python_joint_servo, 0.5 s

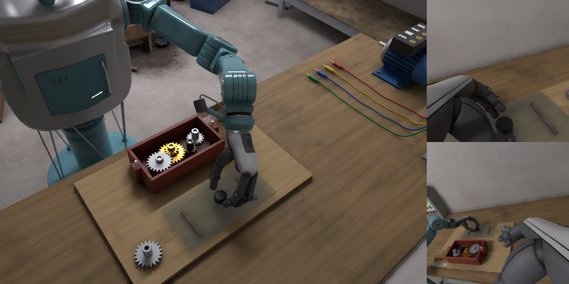R joints 99 63 -20 117 -69 91 -92, 436 -205 294, -12 82 -56, 98 0 -21, 96, tips 15 -12 123, 21 106 124, 4 106 125. L joints 92 24 -50 66 62 -64 46, 760 121 52, 4 -54 -84, -100 -7 0, 36, tips 15 -21 124, 24 -72 125, 7 -72 125. Torso joints 127. Camera 1074 -132 655, -55 39 -74, 56 83 3
right.servo_j([1.731, 1.092, -0.356, 2.038, -1.203, 1.583, -1.610])
right.gripper.move(0.096)
right.move_thumb(0.015, -0.012, 0.123)
right.move_index(0.021, 0.106, 0.124)
right.move_middle(0.004, 0.106, 0.125)
left.servo_j([1.614, 0.425, -0.877, 1.153, 1.089, -1.126, 0.802])
left.gripper.move(0.036)
left.move_thumb(0.015, -0.021, 0.124)
left.move_index(0.024, -0.072, 0.125)
left.move_middle(0.007, -0.072, 0.125)
torso.move(0.127)

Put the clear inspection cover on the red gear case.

left.servo_j([1.601, 0.426, -0.878, 1.155, 1.083, -1.114, 0.801])
left.gripper.move(0.021)
left.move_thumb(0.015, -0.028, 0.124)
left.move_index(0.024, -0.065, 0.125)
left.move_middle(0.007, -0.062, 0.125)
